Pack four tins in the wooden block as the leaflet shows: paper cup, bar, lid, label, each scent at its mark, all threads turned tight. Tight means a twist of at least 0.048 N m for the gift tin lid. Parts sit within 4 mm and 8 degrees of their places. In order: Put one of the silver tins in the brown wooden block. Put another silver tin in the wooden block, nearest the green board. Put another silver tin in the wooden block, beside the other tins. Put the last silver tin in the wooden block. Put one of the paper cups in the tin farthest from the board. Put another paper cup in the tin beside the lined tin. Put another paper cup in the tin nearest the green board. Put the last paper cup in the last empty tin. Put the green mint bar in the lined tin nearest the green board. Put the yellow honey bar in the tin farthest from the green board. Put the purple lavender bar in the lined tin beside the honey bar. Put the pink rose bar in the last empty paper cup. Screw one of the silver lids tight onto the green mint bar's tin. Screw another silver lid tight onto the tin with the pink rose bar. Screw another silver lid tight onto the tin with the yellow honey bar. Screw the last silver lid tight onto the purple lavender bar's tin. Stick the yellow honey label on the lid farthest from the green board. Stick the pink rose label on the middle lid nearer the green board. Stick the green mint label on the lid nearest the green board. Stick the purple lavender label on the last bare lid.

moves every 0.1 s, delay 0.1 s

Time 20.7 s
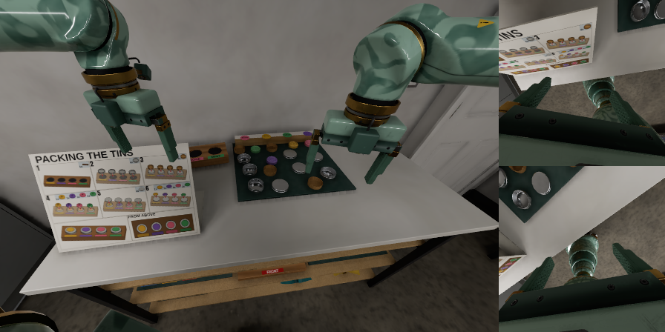C540 R545565317500600499596499474110e599508270 L443557325501600499596499473110e383505285 E516540

hold
E492500
E473500
E444499
E412499
E382498
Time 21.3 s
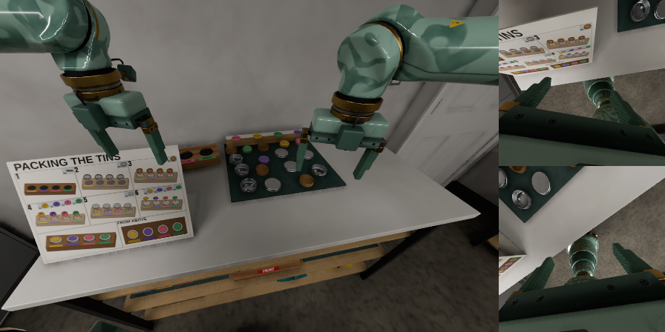C540 R537565321501600499598499482110e595508279 L435557320501600500598499482110e379505275 E511540

E358498
E343497
E337498
E340498
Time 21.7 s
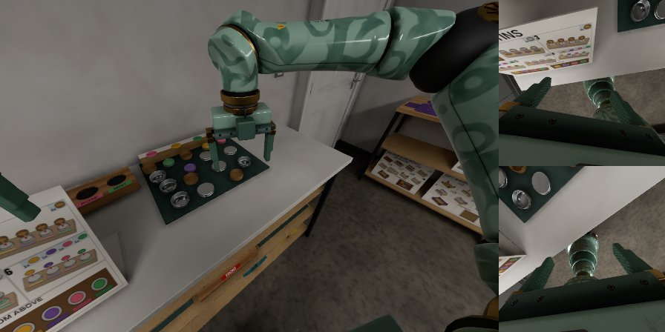C540 R486565328501600500594499535110e557509322 L398557275501600500594499535110e373505208 E480540

E352498
E373498
E401498
E435499
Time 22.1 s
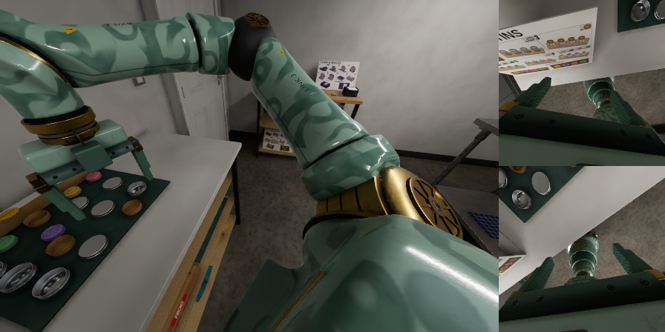C539 R430565302501600500554499584110e491509339 L391557207501600501554499584110e412505138 E443539

hold
hold
hold
hold
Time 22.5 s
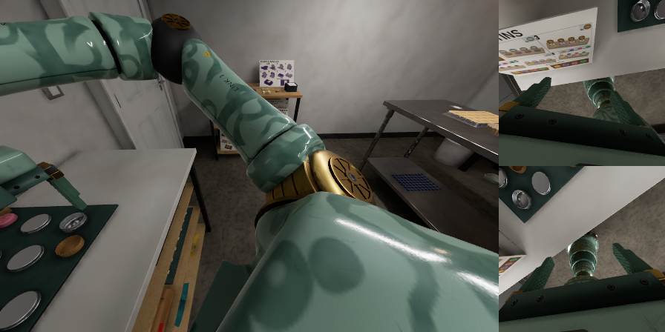C539 R416565285501600500534499594110e467509335 L399557184501600501535499594110e434505121 E430539

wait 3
R501500500
R501501499498501500500
R502502497496502499500 L501499500
R503503494493503499500e503503505 L501499500
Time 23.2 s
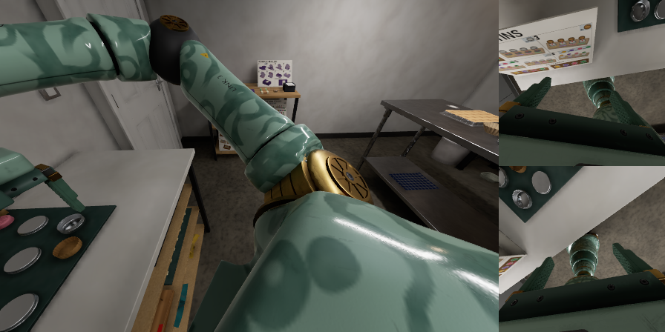C539 R416566285501600499535501594110e467509336 L399557184501600501534499594110e435505121 E430539

R504504492489504498500e505504508
R505504490486505498500e507506511
R506504487483507497500e507510513
R506503485481510496500e508513515
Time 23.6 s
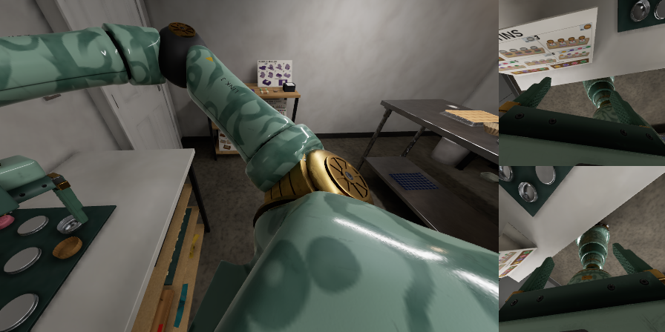C539 R418567281503598482541515590110e469511339 L399557184501600501534499594110e435505121 E430539

R505500483477513495500e510513516
R503496482474515494500e513514518
R501491482471518493500e515516519
R498487483470522492500e517518520
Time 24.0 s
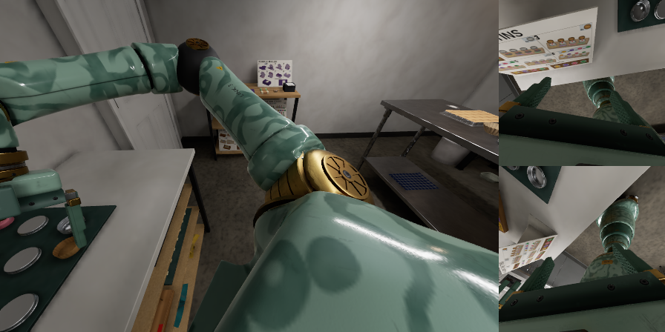C539 R419567273504587451559538571110e473516345 L399557184501600501534499594110e435505121 E430539

R493482487467526490500e519519520
R488477493465529488500e523520521
R481473502464533486500e526521521
R475473514463536483500e527521519
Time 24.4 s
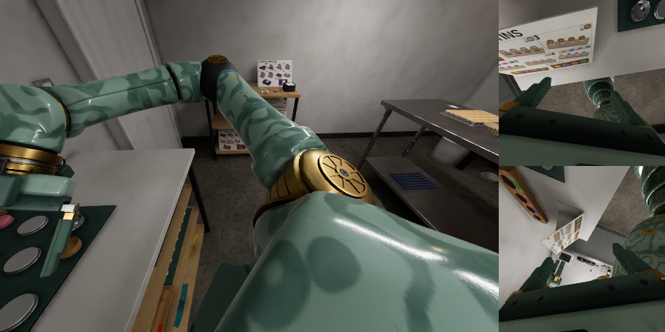C539 R416559269489556418584549522110e480523353 L399557184501600501534499594110e435505121 E430539

R470476527462538480500e529523519
R467482541462541477500e531522517
R466491556462543474500e535522516
R470504569462544472500e535520513
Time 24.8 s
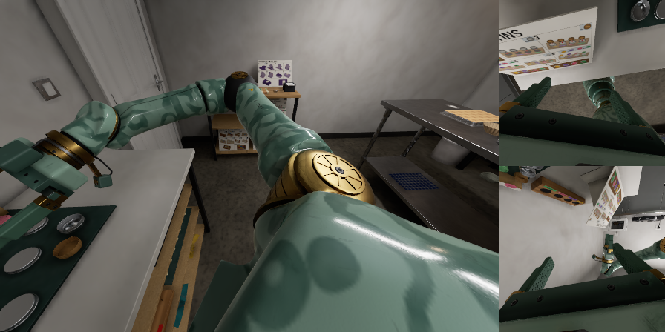C539 R403551281451520415587514453110e492532360 L399557184501600501534499594110e435505121 E430539

R476519580462546470500e537520511
R487535587463546468500
R501550589465545466500
R517563587465545465500e540513504
